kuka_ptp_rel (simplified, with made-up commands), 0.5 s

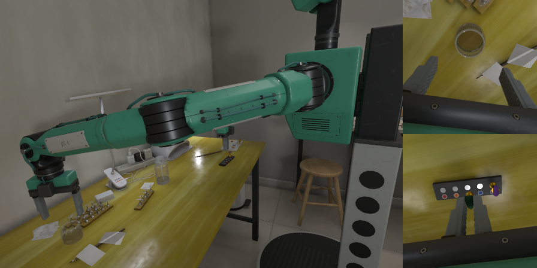R joints 60 20 -75 107 64 -101 73, 481 -10 827, 0 0 -100, 13 -99 0, 11. L joints 83 63 -94 46 95 -81 -67, 607 734 862, -1 0 -100, -76 -65 1, 88. Torso joints 602. Base. Camera -62 921 1234, 57 -77 -29, -81 -58 -7

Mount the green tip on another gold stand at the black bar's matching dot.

R: PTP_REL {A1 -1.58, A2 -0.89, A3 -0.86, A4 -1.43, A5 -2.01, A6 0.76, A7 2.84}
R: GRIP(8.3)
L: PTP_REL {A1 -0.05, A2 -0.05, A3 0.01, A4 -0.14, A5 0.04, A6 0.01, A7 -0.10}
